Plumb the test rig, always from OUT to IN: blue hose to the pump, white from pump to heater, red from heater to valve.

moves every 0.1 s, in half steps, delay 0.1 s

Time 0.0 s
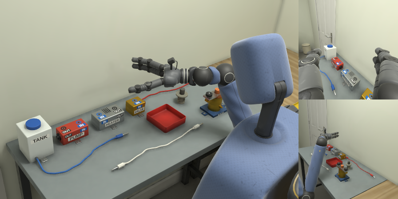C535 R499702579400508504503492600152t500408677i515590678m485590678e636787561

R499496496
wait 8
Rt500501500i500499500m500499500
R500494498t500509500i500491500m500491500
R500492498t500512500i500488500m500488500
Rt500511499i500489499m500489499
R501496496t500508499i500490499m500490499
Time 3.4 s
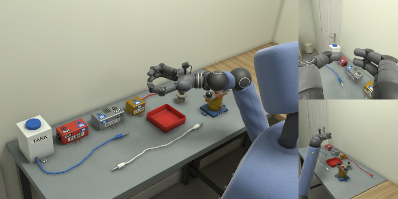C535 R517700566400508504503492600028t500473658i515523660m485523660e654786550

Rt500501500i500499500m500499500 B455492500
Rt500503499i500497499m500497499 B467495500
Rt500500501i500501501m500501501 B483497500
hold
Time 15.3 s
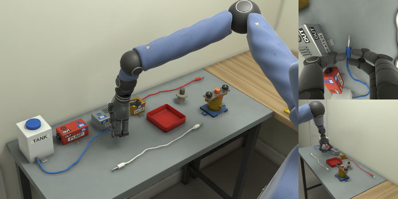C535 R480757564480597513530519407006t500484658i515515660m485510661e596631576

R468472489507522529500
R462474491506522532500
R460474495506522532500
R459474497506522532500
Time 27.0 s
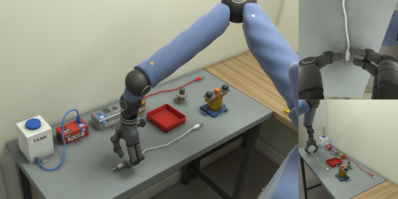C535 R493763525496600497564500423026t500475659i515524660m485524660e582617562

hold
hold
hold
hold
R500500498
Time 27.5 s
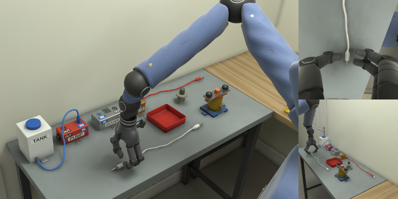C535 R493763525496600497564500423026t500475659i515524660m485524660e582617562

R500504500
R500506500
R500508500500502498500
R500508498
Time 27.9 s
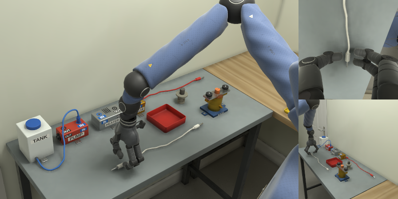C535 R493765526497600497564500423026t500475659i515524660m485524660e581618563

R500508498
R500508498
R500506498e497520509
R500506498e500528514
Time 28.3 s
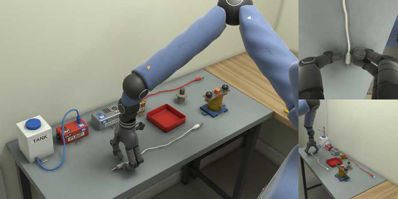C535 R493767526497600497563500423026t500475659i515524660m485524660e580620563

R500508498e501532516
R499508496e498528513
R499506494502500500500e495520507
R497502494
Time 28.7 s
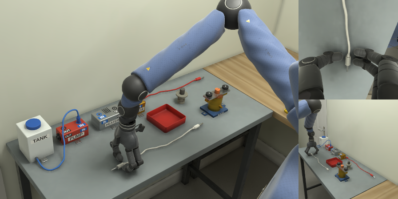C535 R493769526497600498563500423026t500475659i515524660m485524660e580625566

R495504493
R495504495
R497504494
R502498498
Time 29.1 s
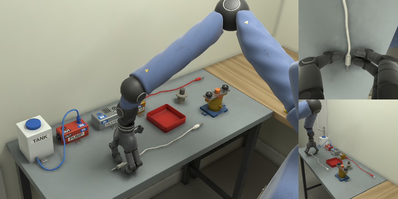C535 R492770525497600498563500423026t500475659i515523659m485524660e579626565

Rt500501500
hold
R500498498
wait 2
Rt500505500i500496501m500495500
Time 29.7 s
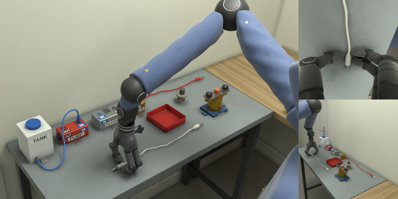C535 R492769525497600498563500423025t500476659i515523660m485524660e579626566

Ri500495500
R500500498m500495500
Rt500503500i500495500m500495500
Ri500496500m500495500
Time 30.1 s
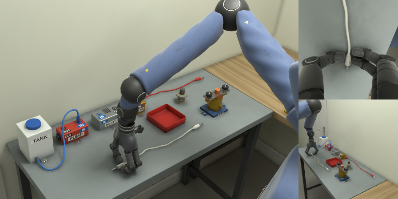C535 R492770525497600498563500423015t500481659i515518659m485518660e579626566

Rt500503500i500496501m500495500
Rt500498500i500496501m500500499
Ri500496501
Ri500495500m500501499
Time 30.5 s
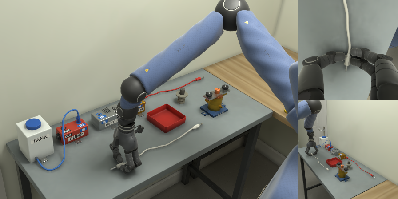C535 R492769525497600498563500423012t500481659i515514660m485516660e579626566

Ri500495500
Ri500495500
Ri500495500
Ri500495500
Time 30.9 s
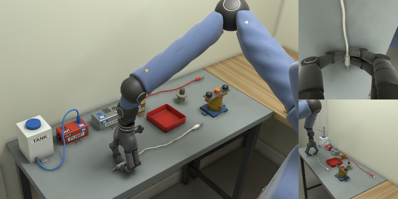C535 R492769525497600498563500423011t500479659i515509660m485517660e579626566

Ri500495500
Ri500495500
Rt500505499i500498499m500498500
Rt500508497i500497497m500495498
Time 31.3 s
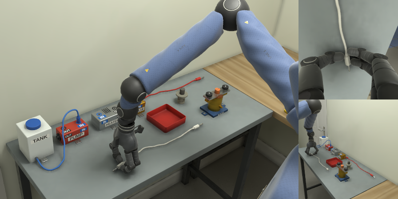C535 R492769525497600498563500423010t500479659i515506660m485517660e579626566

Rt500511495i500494496m500493497
Rt500510495m500493497
hold
hold
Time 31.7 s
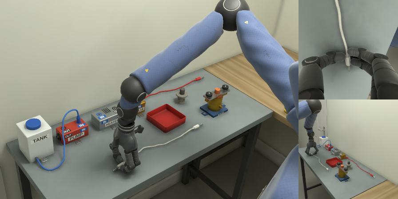C535 R492770525497600498563500423007t500482658i515507660m485517660e579626566

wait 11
R497488496504498501500
R493474495509494505500
R482460493516490509500t500508497i500494497
R472454493523486514500t500506498m500494498
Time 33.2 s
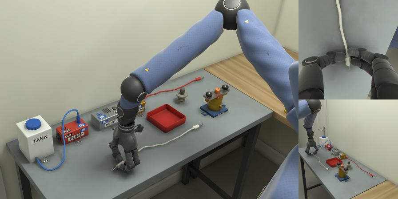C535 R491766525495600502566505425007t500482658i515507660m485517660e579622563

R464458492527484517500t500506497
R458464493530484521500t500507497e473462460
R456472494529482523500e473470464
R456474494528482521500m500493497
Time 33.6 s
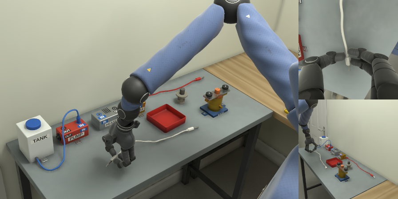C535 R483758525480596520571528436008t500482659i515507661m485517660e574613555

R457478496528480521500t500508496i500493496
R457478497526480522500t500509496i500492496m500492497
R457480497526478522500t500509495m500492496
R457482499526478522500
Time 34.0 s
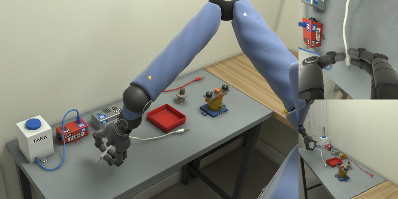C535 R473753525462586533574550455007t500482659i515507661m485516661e569610549

R457484499526476520500t500509495
R457486499526476518500e489524508
R458486503527476517500e494544525
R460488505527474517500
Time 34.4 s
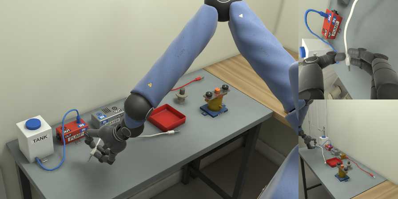C535 R463750525444573540572566479007t500482658i515507661m485516661e566614550

R461488507527474515500e503536526
R463486507529474513500e511552541
R465488508530476511500e513550538
R466490512530476511500e517550538
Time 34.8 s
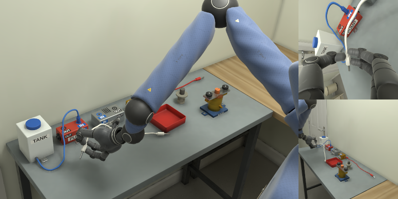C535 R454747527430558542566575507007t500482658i515507661m485516661e567622555

R470490513532478509500e519548539
R475488517534480506500e519552539
R479490520535484504500e523554541
R481490522537486504500e520550535
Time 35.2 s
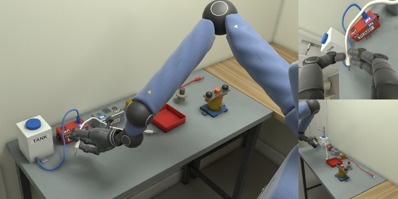C535 R447745531421545543560572534007t500482658i515507661m485516660e570632563

R486490523539488503500e502520510
R489492520539490503500e480484481
R493492519539494503500e476486478
R496492523539496503500e471484473
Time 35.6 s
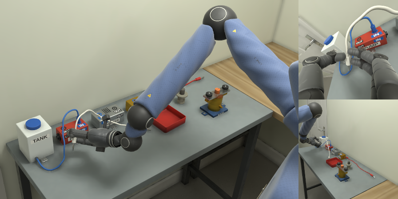C535 R444744536417533546555562555007t500482658i515507661m485516660e569633563

R501494526539498503500e453472453
R501490526540502505500t500508497m500493497
R500492524540504505500t500507497i500493496
R503494528540504505500t500508496
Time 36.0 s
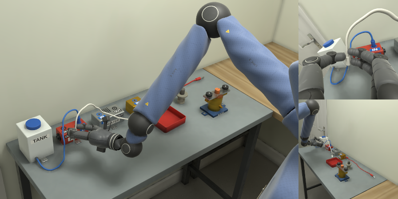C535 R444742543416514553553543573007t500482659i515507661m485516661e558628552

R503492530540506505500t500509495i500492495m500492496
R503488530540508505500i500491495
R499486531539510501500
R487478531535510494500
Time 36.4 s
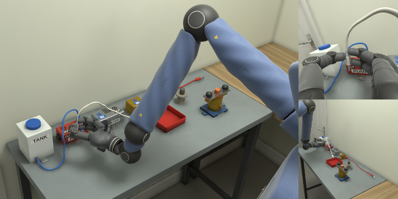C535 R445740549418497557555525580007t500482659i515507661m485516661e551628545

R466474526523510482500t500508496i500492496
R447474524510510474500t500507497i500493496m500493497e521512525
R441484525500506476500t500508496e505500505
R443500524495504483500t500509495i500492495m500492496
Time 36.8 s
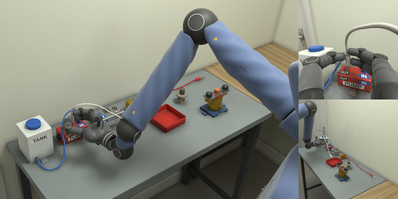C535 R438736556421496561561504579007t500482659i515507661m485516661e552632549

R458504516496502491500i500491495
R479504508
R494500501t500508496i500492495
R500498498t500507497i500494496m500494497
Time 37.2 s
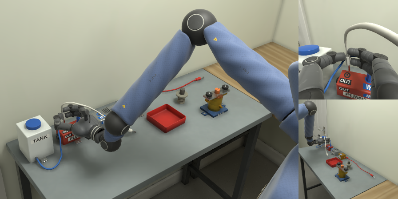C535 R429737561422503563563500578007t500482659i515507661m485516661e551632547

hold
hold
Ri500493496
R500500498498500500500
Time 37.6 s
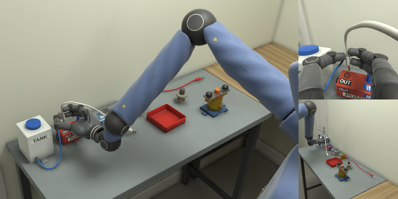C535 R429737561422503563563500578007t500482659i515507661m485516661e550632546

R501502496492500501500
R501506496488502500500
R501506496488504500500
R501506496490502502500
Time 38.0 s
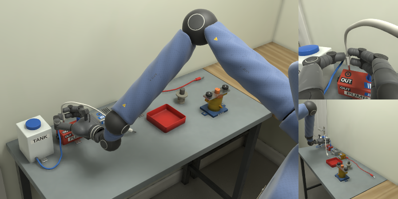C535 R429738561423507563564505577007t500482659i515507661m485516661e553635550

R501508496492500501500
R499506494496500501500
R499506496
R500506498
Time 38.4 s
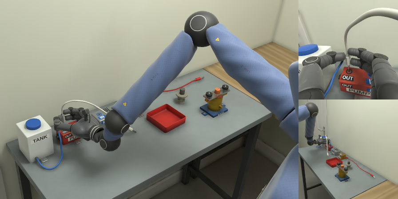C535 R429740560423509564564510576007t500482659i515507661m485516661e553636551

R498506500500500500500
R496506501
R496506501
R496506499
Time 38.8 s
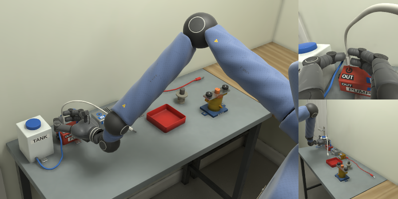C535 R429742561423509564564510576007t500482659i515507661m485516661e553637551

R500506498
R502508498
R502508498
R502508498
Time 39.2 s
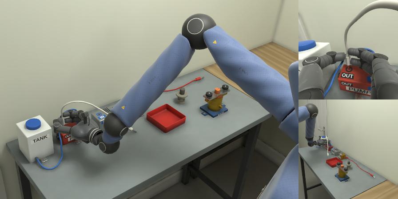C535 R429744561423509564564510576007t500482659i515507661m485516660e551638550

R502508498m500493497
R500508498t500508496i500492496
Rt500509495i500491495m500492496
R499496496t500510495
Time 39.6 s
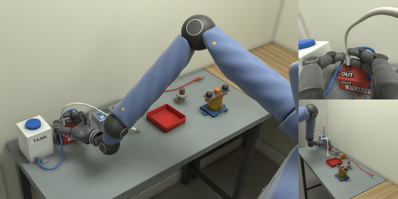C535 R429745561423509564564510576007t500482659i515507661m485516660e551638550

hold
hold
hold
hold
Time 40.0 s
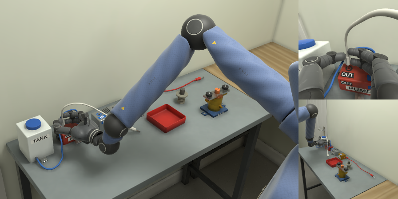C535 R429745561423509564564510576007t500482659i515507661m485516660e551638550

hold
Rt500507496i500493496m500494497
R502500498t500511495i500490495m500491496
R502504498500502500500t500516491i500486491m500487493
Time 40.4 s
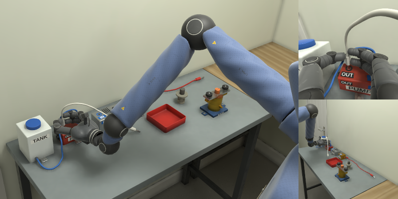C535 R429745561423509564564510576007t500482659i515507661m485516660e551638550

R502508498t500520488i500483489m500483491
R502518500t500522486i500481488m500481490
R502526498t500523484i500480486m500480488
R500526498t500523484i500479486m500480488
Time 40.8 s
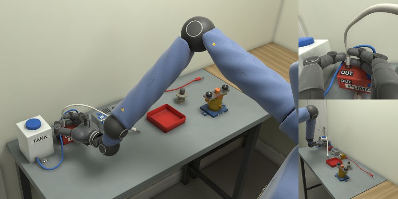C535 R429747561424509564565510575005t500483658i515506661m485515660e551641551

R501530496
R501538496t500523485
R501536496500500500500
R502540498
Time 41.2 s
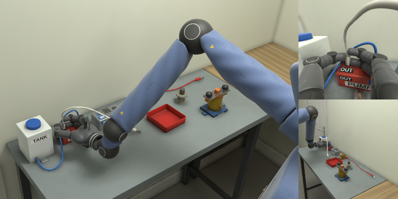C535 R429750561424509565565509575004t500484658i515506661m485515660e549642550

R501540496
R501530496
R501520496
R502510498
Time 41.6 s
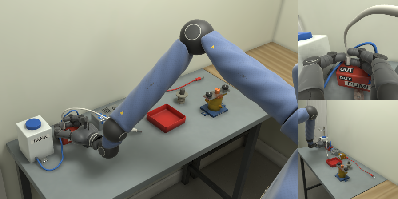C535 R429750561424510565565508575004t500484658i515506661m485515660e549642550

R503504495
hold
hold
hold
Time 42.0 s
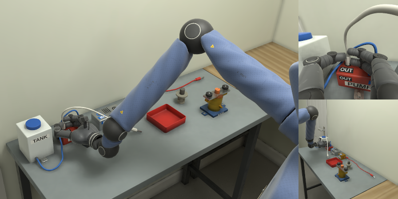C535 R429750561424510565565509575004t500484658i515506661m485515660e550642550

R501498496t500521486i500482487m500481489
R503492495t500511493i500494493m500491494
R512488488497502505500t500497499i500510498m500503498
R526486477492504503500t500492500i500517499m500508499
